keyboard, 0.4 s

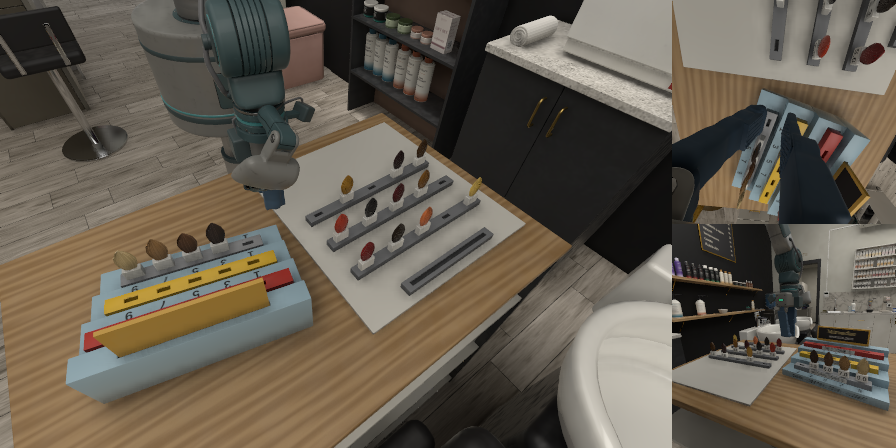R -95 399 396, -1 100 0, 45 1 -89, 23. Base. Camera 551, 1 76 65, 100 -2 0

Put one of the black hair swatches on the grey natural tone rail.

> d86 f18 w28 q4
